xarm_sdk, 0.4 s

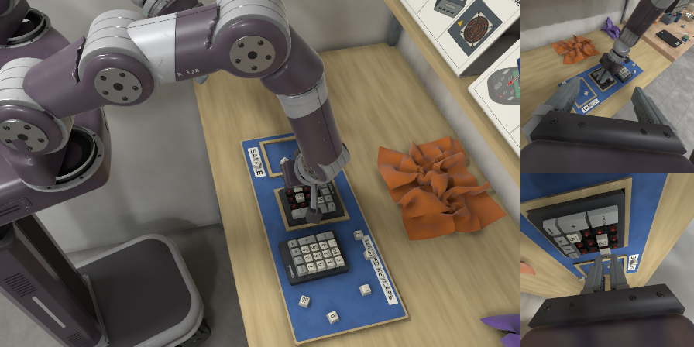R 465 -264 918, 11 46 -88, -97 25 1, 15. L 369 -110 1161, 41 -74 -53, -87 -49 1, 94. Base. Camera 126 -725 1678, 29 54 -79, 88 -47 0
right.set_servo_cartesian([465.3, -263.7, 917.7, 179.4, 28.3, -105.0])
right.set_gripper_position(134)
left.set_servo_cartesian([368.6, -109.9, 1161.0, 179.2, -57.7, -60.0])
left.set_gripper_position(850)
base.move(0.0, 0.0, 0.0)

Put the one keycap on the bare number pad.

right.set_servo_cartesian([466.6, -264.0, 905.6, 179.9, 28.3, -104.7])
right.set_gripper_position(99)
left.set_servo_cartesian([368.7, -110.0, 1161.0, 179.3, -57.7, -60.0])
base.move(-0.1, 0.0, 0.0)
